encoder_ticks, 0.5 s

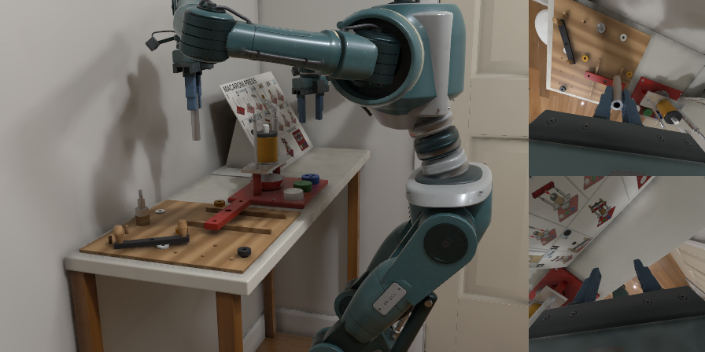R joints 104 85 -106 122 -91 87 -114, 348 -370 152, 0 0 -100, -48 -88 0, 59. L joints 103 41 -87 100 -79 99 -112, 455 168 268, 0 0 -100, 13 -99 0, 17. Torso joints 355. Base. Camera -170 1353 455, 35 -90 -26, -93 -36 -3
3226,3012,840,3440,1017,3037,752,59,3217,2510,1054,3187,1152,3173,771,17,355,0,0,2048

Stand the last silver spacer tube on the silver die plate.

3228,3013,841,3440,1019,3039,752,59,3282,2332,1087,3190,1240,3182,967,0,354,0,0,2048
